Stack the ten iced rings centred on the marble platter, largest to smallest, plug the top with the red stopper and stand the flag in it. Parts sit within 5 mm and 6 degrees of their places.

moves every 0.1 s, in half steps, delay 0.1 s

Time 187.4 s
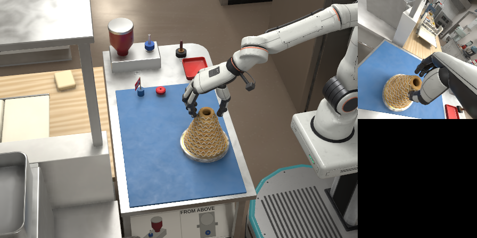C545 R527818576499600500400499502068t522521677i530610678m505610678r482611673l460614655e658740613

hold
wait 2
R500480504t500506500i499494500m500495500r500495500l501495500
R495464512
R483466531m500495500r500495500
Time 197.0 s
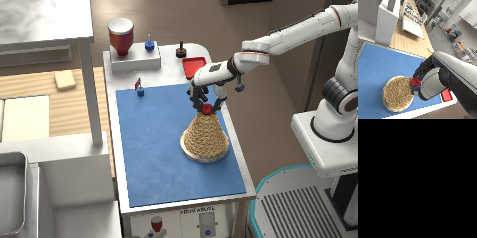C545 R526813576499600500405499533029t521538677i530587679m506590678r482582673l461585655e654740612

R501508502
R503506501
hold
R501498502
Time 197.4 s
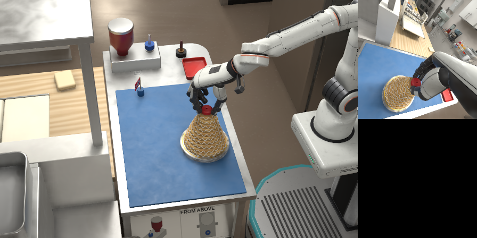C545 R526814576499600500405499533029t521538677i530587679m506590678r482582673l461585655e654740612

Rt503514496i499488496m500497499
hold
hold
hold
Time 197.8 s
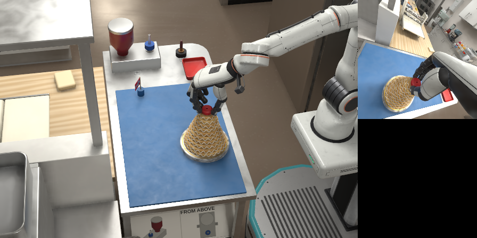C545 R526814576499600500405499533029t522538676i530587678m505590678r482582673l461585655e654740612

hold
Rt502513497i499490497m500498499
Rt501505499i500496499m500499500
Rt500499500i500501500m500501500
Rt500499500i500501500r500501500l500501500
Rt500499500i500502500m500502500r500503500l500503500
Rt500498500i500502500m500503500r500504500l500504500
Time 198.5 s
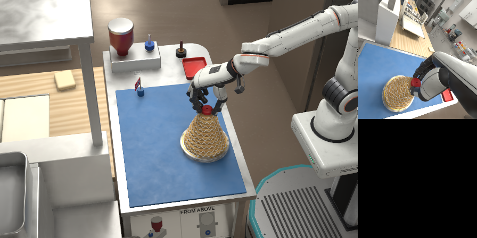C545 R526814576499600500405499533033t522536676i530589679m505591678r482584673l461587655e654740612

Rt500496500i500505500m500506500r500506500l500506500
Rt500492500i500512500m500510500r500511500l501512500
Rt500495500r500511500l500515500
Rt500499500i500507499r500512500
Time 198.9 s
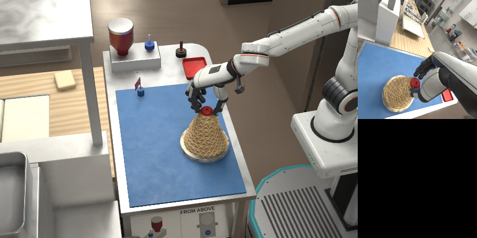C545 R526814576499600500405499533049t522530676i530600679m505600678r482594673l461599655e654740612

Rt500502500m500501500
hold
hold
hold
R500480504t499505500i500497500m500495500r500495500l500496500
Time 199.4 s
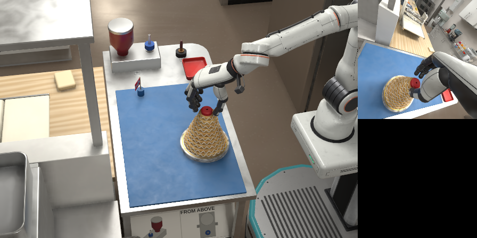C545 R526814576499600500405499533049t522531676i530601678m505601678r482602673l461604655e654740611

R494464510t499511500i500491500m500490500r500489500l500490500
R478466526t500512500i500489500m500488500r500488500l500488500
R458478543t500505500i500490500m500495500r500494500l500495500
R442492559501498502500t500503500i500496500m500496500r500497500l500496500
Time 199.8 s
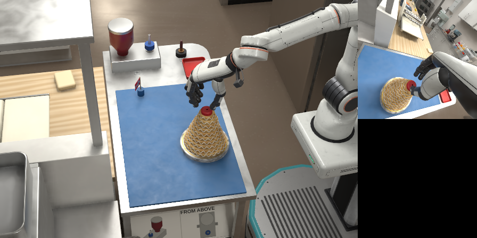C545 R521808581499600500405499533026t521543677i530591678m505590678r482590673l461593655e652740611

R431500572t500500499i500501500m500499500
R430508575t500505498i500499499m500497499
R428512576500500504500t500499500i500501500m500499500
R429516573t500504500i500497500m500498500
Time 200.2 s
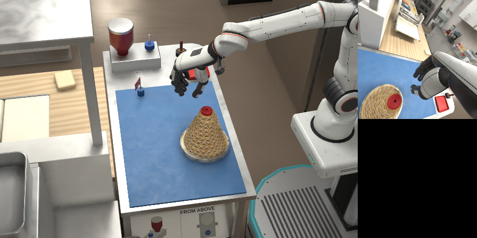C545 R508809595499600500405499531023t522545675i530589677m505588678r482589673l461591655e641741609

R429518573503498505500t501508498i500495499m500498499
R429520573503498505500t501513496i500493498m500497498
R431522572t500497501i500502501m500501500
R432524574501500506500t499497502i500502501m500500501
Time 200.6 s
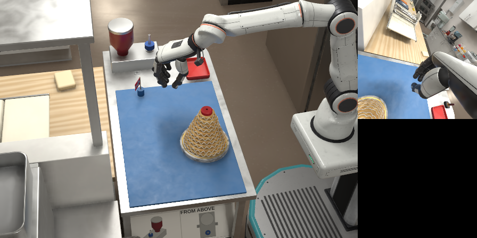C545 R490814612498600501405497530011t522553673i530585676m505586676r482589673l461591655e627745611

R431528572501498506500t500501500i500499500m500499500
R432530571t500497501i500501500m500501500
R434532570
R437536566501500506500m500502501
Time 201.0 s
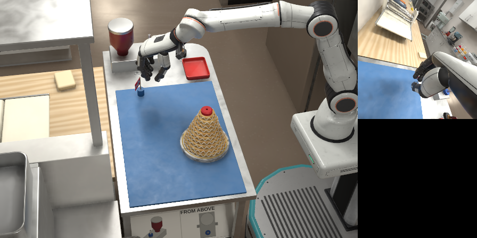C545 R476820626496600501404496529016t522549675i530586677m505587677r482589673l461591655e612751615

R442540559
R456540544
R474536527
R491518512
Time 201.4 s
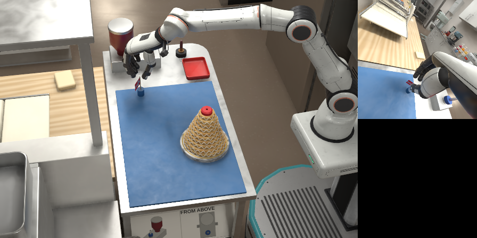C545 R464828637495600501404495528021t522546676i530588678m505588678r482589673l461591655e602758619

R499506503
hold
hold
hold
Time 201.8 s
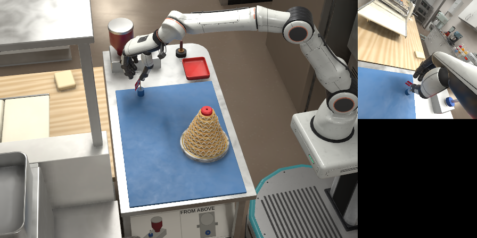C545 R463830638494600501404494529021t522546676i530588678m505588678r482589673l461591655e602758619

hold
hold
R503496498
hold
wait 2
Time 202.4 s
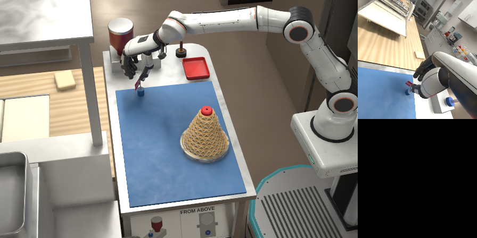C545 R463830638494600502404493529021t522546676i530588678m505588678r482589673l461591655e603758619

R502520499500504500500t500502500i500499500m500497500r500497500l500496500
R499538498500506500500t500504500i500497500m500495500r500494500l500494500
R499542498i500496500m500495500l500494500
R502530499t500504500i500496500m500495500r500494500l501494500
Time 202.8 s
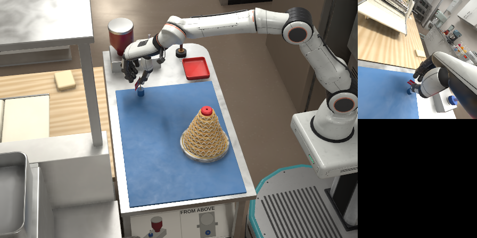C545 R463837638494600502405494531014t522549676i530585678m505583678r482583673l460585655e601759619

Rt500503500i500496500m500495500r500494500l501494500
R502502499t500503500i500496500m500495500r500494500l500494500
R502498499t499503500i500496500m500495500r500494500l500494500
Rt499503500i500496500m500495500
